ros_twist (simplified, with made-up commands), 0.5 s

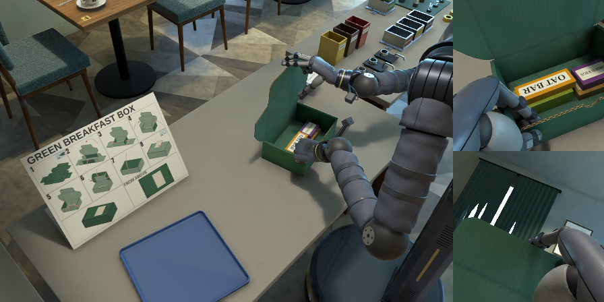R 487 -3 262, 79 27 -55, 57 1 82, 96, tips 16 -12 123, 24 106 124, 7 106 125, -10 40 66, -21 39 60. L 347 94 69, 1 -42 -91, -100 -2 0, 1, tips 15 -35 124, 24 -51 126, 6 -52 125, -10 -40 66, -21 -40 59. Base. Camera 37 1020 1071, 39 -57 -72, -82 -57 0

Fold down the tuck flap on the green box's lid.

right_twist: {linear: {x: -0.075, y: 0.001, z: -0.035}, angular: {x: 0.00, y: 0.00, z: 0.00}}
right_gripper: {position: 0.096}
right_thumb: {thumb_x: 0.000, thumb_y: 0.000, thumb_z: 0.000}
right_index: {index_x: 0.000, index_y: 0.000, index_z: 0.000}
right_middle: {middle_x: 0.000, middle_y: 0.000, middle_z: 0.000}
right_ring: {ring_x: 0.000, ring_y: 0.000, ring_z: 0.000}
right_little: {little_x: 0.000, little_y: 0.000, little_z: 0.000}
left_twist: {linear: {x: 0.000, y: 0.000, z: 0.000}, angular: {x: 0.00, y: 0.00, z: 0.00}}
left_gripper: {position: 0.000}
left_thumb: {thumb_x: 0.004, thumb_y: -0.029, thumb_z: -0.013}
left_index: {index_x: -0.004, index_y: 0.017, index_z: -0.009}
left_middle: {middle_x: -0.002, middle_y: 0.016, middle_z: -0.008}
left_ring: {ring_x: 0.000, ring_y: 0.000, ring_z: -0.010}
left_little: {little_x: 0.003, little_y: -0.002, little_z: -0.007}
cmd_vel: {linear: {x: 0.000, y: 0.000}, angular: {z: 0.000}}
